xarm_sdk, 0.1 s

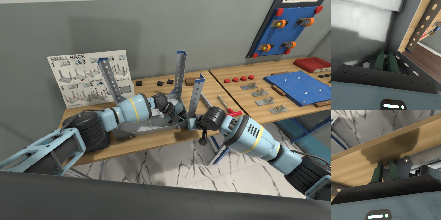R 513 -96 22, 36 27 -89, -28 94 18, 18. L 545 -78 25, -3 -73 -68, 20 -67 72, 12. Base. Head 5 49. Camera 142 6 575, 66 5 -75, 8 -100 0
right.set_servo_cartesian([512.5, -96.3, 21.6, 168.9, 24.8, -168.2])
right.set_gripper_position(139)
left.set_servo_cartesian([545.4, -78.3, 24.8, 133.6, 9.3, 6.8])
left.set_gripper_position(91)
base.move(0.0, 0.0, 0.0)
head.move(4.6, 48.7)

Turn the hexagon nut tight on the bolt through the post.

right.set_servo_cartesian([513.1, -93.4, 22.4, 198.0, 24.2, -155.8])
right.set_gripper_position(209)
left.set_servo_cartesian([544.8, -77.9, 25.7, 133.3, 9.5, 6.7])
left.set_gripper_position(0)
base.move(0.1, -0.1, 0.0)
head.move(4.7, 48.7)
